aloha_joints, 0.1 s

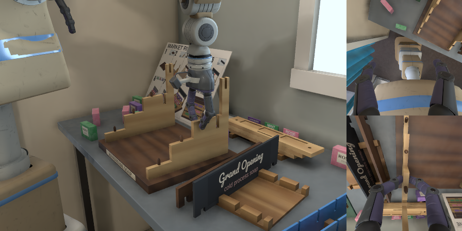R joints 102 49 -123 109 -63 -1 80, 363 -341 135, 3 2 -100, 38 92 3, 6, tips 0 -9 146, 0 14 146. L joints 132 8 -90 116 -74 39 -61, 257 75 379, 0 0 -100, 7 -100 0, 126, tips 0 75 146, 0 -74 147. Torso joints 587. Base. Camera -322 -746 436, 77 55 -33, 57 -82 -4
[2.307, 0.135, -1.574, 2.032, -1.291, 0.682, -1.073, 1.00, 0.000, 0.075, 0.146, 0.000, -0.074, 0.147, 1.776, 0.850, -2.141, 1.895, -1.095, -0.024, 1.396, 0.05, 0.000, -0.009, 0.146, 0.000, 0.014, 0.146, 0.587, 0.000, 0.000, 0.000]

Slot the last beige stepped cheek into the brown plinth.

[2.384, 0.138, -1.647, 2.023, -1.202, 0.727, -0.741, 1.00, 0.000, 0.075, 0.146, 0.000, -0.074, 0.147, 1.775, 0.849, -2.141, 1.893, -1.093, -0.026, 1.396, 0.08, 0.000, -0.012, 0.146, 0.000, 0.017, 0.146, 0.587, 0.000, 0.000, 0.000]
